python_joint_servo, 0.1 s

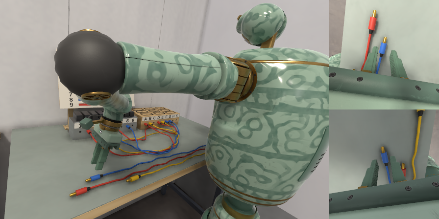R joints 91 74 -113 136 -146 96 -61, 311 -330 63, 4 -16 -99, -99 -16 -1, 27. L joints 105 90 -125 127 91 -95 163, 305 457 61, 0 26 -97, 100 2 1, 27. Torso joints 364. Base. Camera -158 632 378, 71 -67 -23, -65 -74 15
right.servo_j([1.592, 1.284, -1.965, 2.373, -2.544, 1.680, -1.063])
right.gripper.move(0.027)
left.servo_j([1.827, 1.564, -2.182, 2.215, 1.585, -1.663, 2.853])
left.gripper.move(0.027)
torso.move(0.364)
base.move(0.000, 0.000, 0.000)

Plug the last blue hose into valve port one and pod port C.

right.servo_j([1.586, 1.284, -1.969, 2.372, -2.551, 1.674, -1.061])
left.servo_j([1.819, 1.568, -2.185, 2.213, 1.573, -1.653, 2.857])
